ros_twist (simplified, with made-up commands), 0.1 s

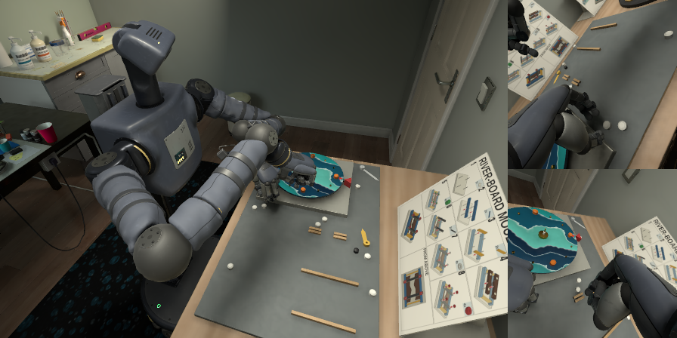R 505 -33 184, 0 1 -100, 76 64 1, 0, tips 21 44 80, 17 48 124, 6 44 75, -10 40 66, -23 39 60. L 391 18 63, 1 -1 -100, -87 50 -1, 25, tips 15 -27 124, 24 -66 125, 6 -67 125, -10 -40 66, -21 -39 59. Base. Camera 609 -623 742, -28 72 -64, 95 32 -5

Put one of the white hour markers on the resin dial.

right_twist: {linear: {x: 0.000, y: 0.000, z: 0.000}, angular: {x: 0.00, y: 0.00, z: 0.00}}
right_gripper: {position: 0.000}
right_thumb: {thumb_x: 0.000, thumb_y: 0.000, thumb_z: 0.000}
right_index: {index_x: 0.000, index_y: 0.000, index_z: 0.000}
right_middle: {middle_x: 0.000, middle_y: 0.000, middle_z: 0.000}
right_ring: {ring_x: 0.000, ring_y: 0.000, ring_z: 0.000}
right_little: {little_x: 0.000, little_y: 0.000, little_z: 0.000}
left_twist: {linear: {x: -0.002, y: -0.012, z: -0.020}, angular: {x: 0.00, y: 0.00, z: 0.00}}
left_gripper: {position: 0.024}
left_thumb: {thumb_x: 0.000, thumb_y: 0.018, thumb_z: 0.010}
left_index: {index_x: 0.000, index_y: -0.019, index_z: -0.001}
left_middle: {middle_x: 0.000, middle_y: -0.027, middle_z: 0.000}
left_ring: {ring_x: 0.000, ring_y: 0.000, ring_z: 0.000}
left_little: {little_x: 0.000, little_y: 0.000, little_z: 0.000}
cmd_vel: {linear: {x: 0.000, y: 0.000}, angular: {z: 0.00}}
